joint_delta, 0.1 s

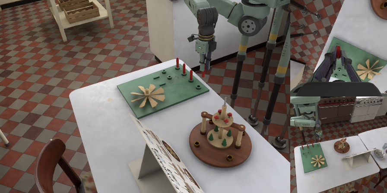R joints 64 109 -73 134 -65 88 140, 544 43 159, 0 -1 -100, 93 38 0, 12. Torso joints 615. Base. Camera 1193 845 846, -30 -71 -64, -89 46 -9

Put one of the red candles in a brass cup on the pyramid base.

R424515542458542536552488 T499 B500500500
